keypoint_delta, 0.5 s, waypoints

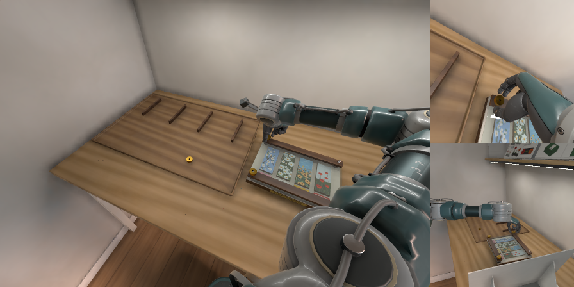R 219 489 508, 0 100 -1, 64 0 77, 31, tips 15 24 125, 24 70 125, 6 70 125, -10 40 66, -21 39 60. Base. Head -38 46. Camera 557, 0 72 69, 100 0 0

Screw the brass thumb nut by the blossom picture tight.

R499500498546500484452501513t500500500i500500500m500500500l500500499 B500500500
